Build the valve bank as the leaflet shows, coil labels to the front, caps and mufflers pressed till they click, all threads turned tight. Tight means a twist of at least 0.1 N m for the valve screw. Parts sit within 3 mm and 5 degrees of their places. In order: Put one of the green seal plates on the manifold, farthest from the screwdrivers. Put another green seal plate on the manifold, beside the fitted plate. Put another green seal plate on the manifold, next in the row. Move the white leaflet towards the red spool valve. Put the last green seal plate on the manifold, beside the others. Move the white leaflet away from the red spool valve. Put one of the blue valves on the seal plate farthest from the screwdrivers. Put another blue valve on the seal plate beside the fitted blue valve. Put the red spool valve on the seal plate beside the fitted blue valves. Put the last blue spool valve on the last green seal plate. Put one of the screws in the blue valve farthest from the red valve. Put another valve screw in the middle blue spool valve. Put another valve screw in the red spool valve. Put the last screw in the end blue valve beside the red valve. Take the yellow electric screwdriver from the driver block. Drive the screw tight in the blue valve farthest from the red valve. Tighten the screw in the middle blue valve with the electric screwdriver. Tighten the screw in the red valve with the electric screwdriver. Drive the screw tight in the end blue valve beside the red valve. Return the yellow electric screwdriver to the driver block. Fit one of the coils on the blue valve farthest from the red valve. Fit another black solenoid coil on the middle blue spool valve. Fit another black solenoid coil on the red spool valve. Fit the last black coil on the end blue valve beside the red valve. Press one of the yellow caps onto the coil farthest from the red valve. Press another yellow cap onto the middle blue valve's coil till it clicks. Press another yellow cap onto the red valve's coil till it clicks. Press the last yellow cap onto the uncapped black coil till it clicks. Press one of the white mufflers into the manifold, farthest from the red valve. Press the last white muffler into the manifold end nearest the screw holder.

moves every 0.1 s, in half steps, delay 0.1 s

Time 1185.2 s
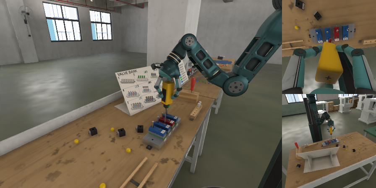C522 R531562410499600502595501530042t500472652i526515653m475515652e598544398

hold
hold
hold
hold
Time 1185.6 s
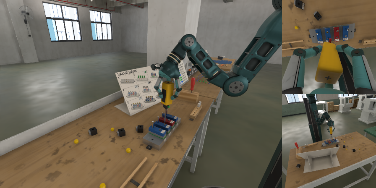C522 R530562410499600502595500530042t500472652i526515653m475515652e598544398

hold
hold
hold
R500498497
hold
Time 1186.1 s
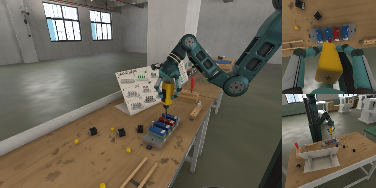C522 R530562410499600502595500530042t500472652i526515653m475515652e598544398

hold
hold
R502500501
R502506501
R500510500500502500500
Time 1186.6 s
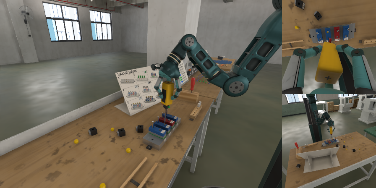C522 R530562409499600502595500530042t500472652i526515653m475515652e598544398

R500512500
R500512500
R503512500
R503514500
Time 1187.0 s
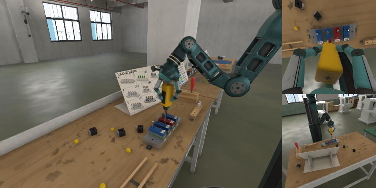C522 R530564409498600502596501529042t500472652i526515652m475515651e599545397

hold
R500514500
R500516500
hold
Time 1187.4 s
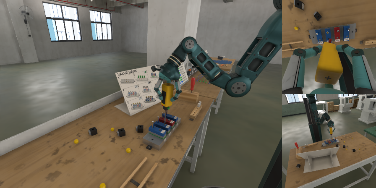C522 R530564409498600503596501530042t500472652i526515652m475514651e600545397

Rt500523489m527486486
R503516500
hold
R500516500498502499500
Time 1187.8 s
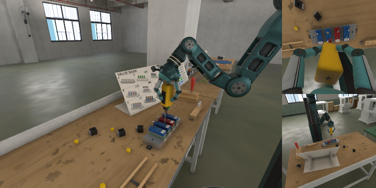C522 R530565410498600503596501530042t500472652i526515652m475514651e600545397

Rm527486486
Rm527486486
Rm527486486
R503514500500500497500m527486486
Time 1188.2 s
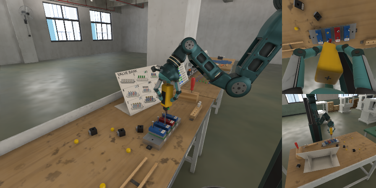C522 R530565410498600502596502529042t500472652i526515652m475514651e600545397

Rm527486486
Rm527486486
R500516500m527486486
Rm527486486
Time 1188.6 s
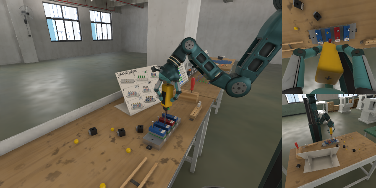C522 R530565410498600502596501529042t500472652i526515652m475514651e600545397

Rm527486487
R501516498498502499500m527486487
Rm527486486
Rm527487487
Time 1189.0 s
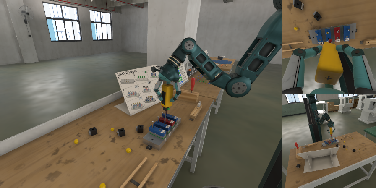C522 R530565410498600502596501528042t500472652i526515652m475514651e600545397

Rm527487487
Rm527487487
R503516500m527487487
Rm527487486
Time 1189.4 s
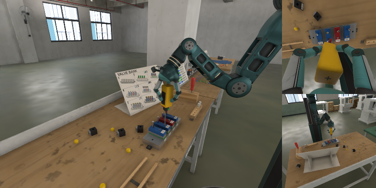C522 R530566409498600502596501528042t500472652i526515652m475514651e600545397

Rm527487487
R500516500m527487487
R500516500500502497500m527487487
Rm527487487
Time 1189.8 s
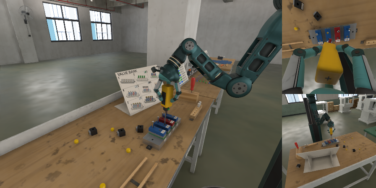C522 R530566410498600502596502529042t500472652i526515652m475514651e600545397

R497500500500500500500m527487487
Rm527487487
Ri470483483m527487486
Rm528487486
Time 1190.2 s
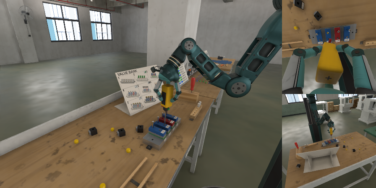C522 R530566410498600502595501531042t500472652i527515652m475515651e600545397

Rm527487486
Rm527487486
R499496502500502500500m527487486
R499490502500500500500m528487486
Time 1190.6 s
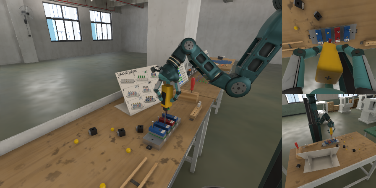C522 R530566409498600502595501531042t500472652i527515652m475514651e600545397

R499484502499500502500m528487486
R500476500500500503500i470483483m528487486
R500466500m528487486
R500458500m527484484
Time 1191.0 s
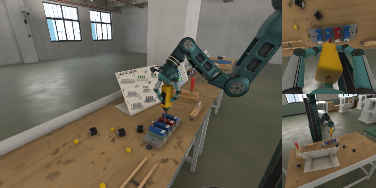C522 R530565410499600502595500532042t500472652i526515652m475515652e599545398

R510468506500504500500
R517482517498508499500
R528492535498514499500
R538502548498520499500
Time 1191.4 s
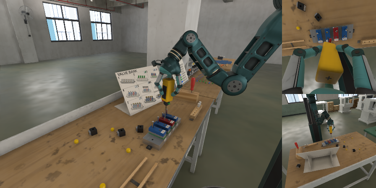C522 R531558411497600502596502529042t500472652i527515652m475514652e597544399

R535512543500518500500
R523518528500512500500
R512516510
R502512501
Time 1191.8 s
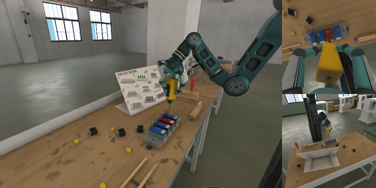C522 R538560420498600501598502518042t500472652i527515652m475514652e602545400

R498506499
hold
hold
hold
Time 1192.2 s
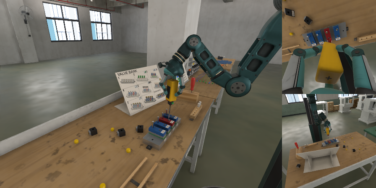C522 R538562420498600502598502517042t500472652i527515652m475514652e603546400

hold
hold
hold
R503498500
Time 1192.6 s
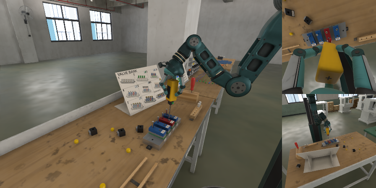C522 R538562420498600502598502517042t500472652i527515652m475514652e603546400

hold
hold
R502496501
hold
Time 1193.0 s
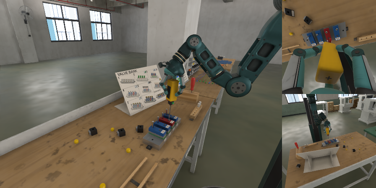C522 R538562420498600502598502517042t500472652i527515652m475514652e604546400

hold
hold
R501502498
R501506498
R500510500
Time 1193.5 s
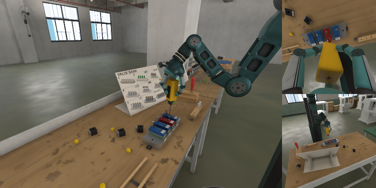C522 R538562420498600502598502517042t500472652i527515652m475514652e604546400

R500512500
R500512500
R500512500
R500514500m527485486
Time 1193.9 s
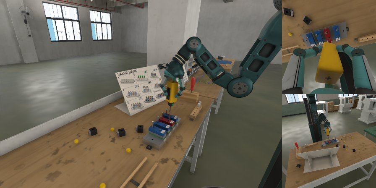C522 R538564420498600502598502517042t500472652i527515652m475514651e605546399

hold
R500514500
R500514500500502497500
hold
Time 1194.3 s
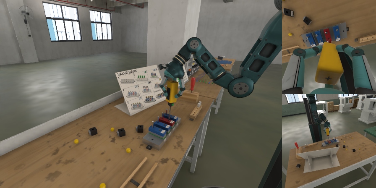C522 R538565420497600502598503517041t500472652i527515652m475514651e605546399

hold
hold
R501514498
hold
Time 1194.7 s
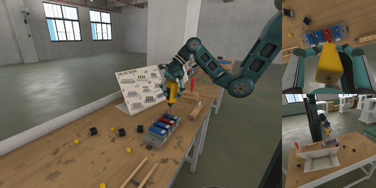C522 R538565420497600502599502516041t500472652i527515652m475514651e605546399

R503514500
hold
R500514500
R500514500
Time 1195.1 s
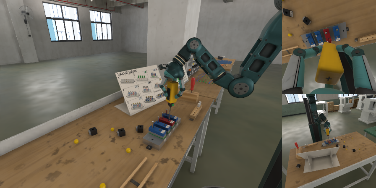C522 R538565420497600502599502516041t500472652i527515652m475514651e605546399

hold
hold
R501514498
R501514498498502499500
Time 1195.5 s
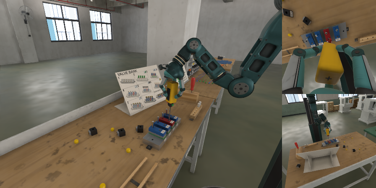C522 R538565420497600502599502516041t500472652i527515652m475514651e605546399

hold
R500516500
hold
hold
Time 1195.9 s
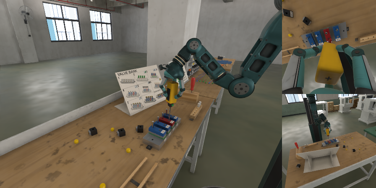C522 R538566420497600502599503516041t500472652i527515652m475514651e606546399

hold
hold
R497500500500500500500
hold
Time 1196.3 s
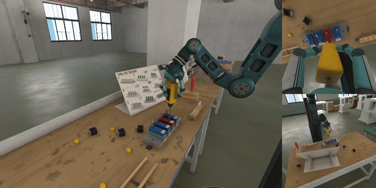C522 R538566420497600502599502517041t500472652i527515652m475514651e606546399

hold
hold
hold
R499496502500504500500
